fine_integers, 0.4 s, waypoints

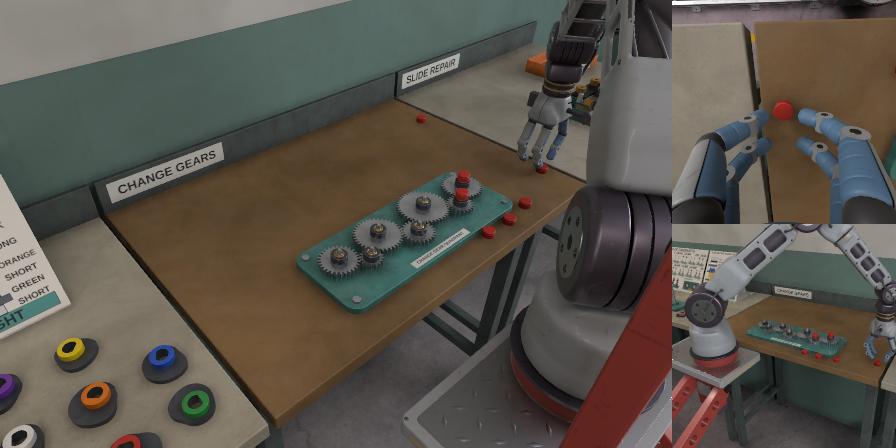R 619 -495 35, 1 0 -100, -2 100 0, 32, tips 19 -24 146, 18 24 146, -18 23 146, -18 -23 146. Base. Camera 169 477 608, 60 -50 -62, -64 -76 0
61875,-49479,3484,-268,31346,-33,3157,1877,-2368,14635,1842,2390,14624,-1842,2259,14606,-1842,-2293,14626,0,0,0

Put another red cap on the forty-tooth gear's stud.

61791,-49462,1648,-267,31346,-38,3141,1878,-2215,14634,1842,2229,14622,-1842,2171,14607,-1842,-2148,14623,1,8,0
